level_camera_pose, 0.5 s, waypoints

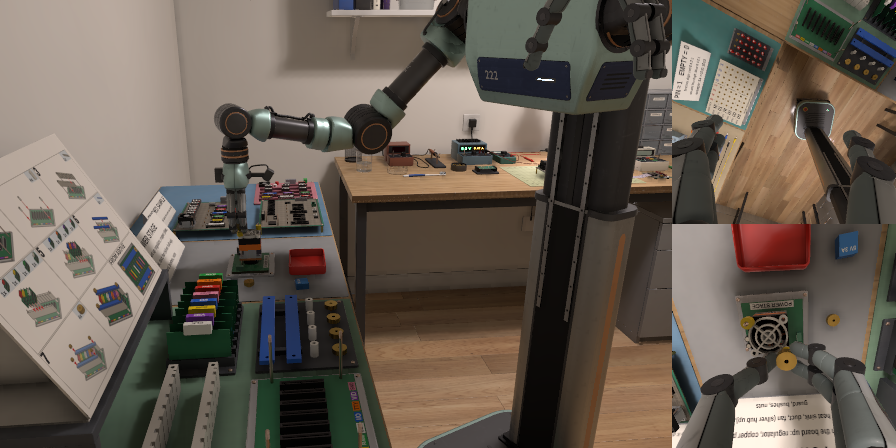R -221 415 1186, 0 100 0, 8 0 -100, 12, tips 0 -15 145, 12 15 146, -12 15 146. L 271 31 625, 0 100 0, -48 0 88, 126, tips 0 75 145, 12 -74 147, -12 -74 147. Base. Camera 526, 0 33 94, 100 0 0
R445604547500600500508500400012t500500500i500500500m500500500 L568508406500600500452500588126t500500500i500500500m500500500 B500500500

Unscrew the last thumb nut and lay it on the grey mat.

R444604546500600500593500464000t500510496i500493497m500493497
